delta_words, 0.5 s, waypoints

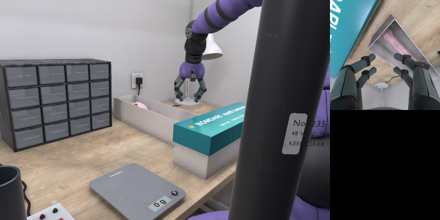R 104 197 876, 0 94 33, -100 0 2, 41, tips 19 -29 147, 18 29 147, -18 29 147, -18 -29 147. Camera 1192, 2 28 96, 100 -5 0

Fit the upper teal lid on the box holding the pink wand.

R right 86 up 16 near 77 tipnear 3 cw 32 tipleft 1 close 1i500500500m500499500r500500500
